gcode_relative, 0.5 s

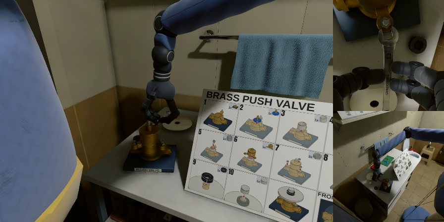R 757 44 884, 3 12 -99, 2 99 12, 6, tips 0 -16 158, 15 13 161, -15 13 161. Camera 69 -281 1276, 84 36 -42, 37 -93 -4

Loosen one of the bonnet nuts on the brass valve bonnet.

G91 G1 X-3.6 Y-0.5 Z-0.5 A0.0 B0.0 C0.0 S0.0
